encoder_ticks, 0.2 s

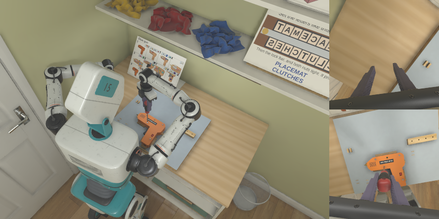R joints 114 18 -97 93 113 -89 102, 430 -36 222, 0 0 -100, -48 -88 0, 32. L joints 99 46 -105 88 -83 82 -107, 515 270 92, 0 0 -100, 53 -85 0, 55. Torso joints 375. Base. Camera -336 -453 1342, 56 22 -79, 42 -91 4
3340,2253,940,3105,3329,1034,3205,32,3176,2571,854,3053,1099,2978,835,55,375,0,0,2048

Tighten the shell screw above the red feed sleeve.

3309,2255,978,3104,3300,1005,2903,22,3175,2571,853,3053,1098,2978,835,55,376,0,0,2048
